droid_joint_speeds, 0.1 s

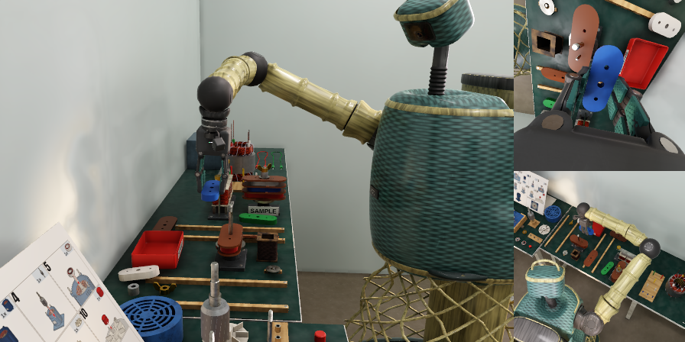R joints 116 22 79 103 110 86 -3, 664 69 196, 4 -5 -100, 99 -15 5, 42. Torso joints 469. Base. Camera 676 1158 534, -11 -96 -27, -99 11 2

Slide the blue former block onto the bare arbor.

[0.03, -0.11, 0.06, 0.21, 0.00, -0.19, 0.34, 0.75, -0.001, 0.000, 0.000, 0.00]
